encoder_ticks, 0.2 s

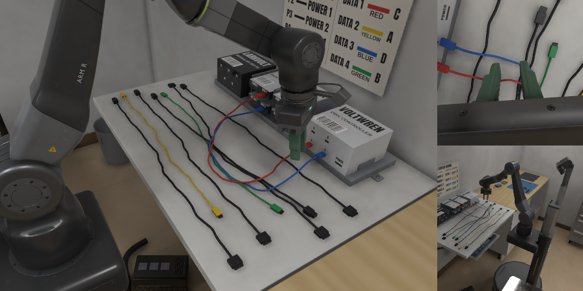R joints 5 36 83 -8 56 60, 579 -132 112, 7 -12 -99, -87 -49 0, 25. Torso joints 490. Base. Camera 114 -567 575, 41 69 -59, 86 -51 1
2100,2462,2991,1959,2688,2729,25,490,0,0,2048

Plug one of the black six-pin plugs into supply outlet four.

2149,2485,3005,1938,2657,2798,25,490,0,0,2048
